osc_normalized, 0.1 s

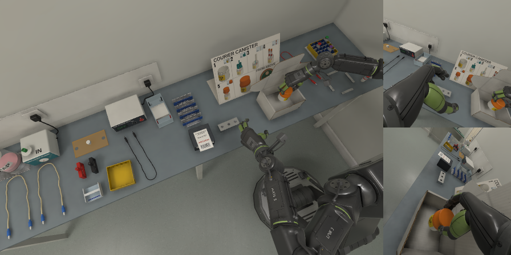R 561 5 172, 0 0 -100, 20 98 0, 48, tips 15 15 124, 23 76 125, 6 80 125, -10 43 56, -22 42 51. L 399 332 336, 45 -62 -64, -81 -59 1, 74, tips 15 -2 124, 24 -92 126, 7 -91 126, -10 -40 66, -21 -39 60. Base. Camera 174 678 1183, 36 -11 -93, -38 -92 -4

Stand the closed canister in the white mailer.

[-0.005, 0.008, -0.107, -0.017, -0.005, -0.007, 0.33, 0.000, 0.000, 0.000, 0.000, 0.000, 0.000, 0.000, 0.000, 0.000, 0.000, 0.000, 0.000, 0.000, 0.000, 0.000, 0.000, 0.000, 0.000, 0.000, 0.000, 0.000, -0.55, 0.000, 0.000, 0.000, 0.000, 0.000, 0.000, 0.000, 0.000, 0.000, 0.000, 0.000, 0.000, 0.000, 0.000, 0.000, 0.000, 0.000, 0.000]
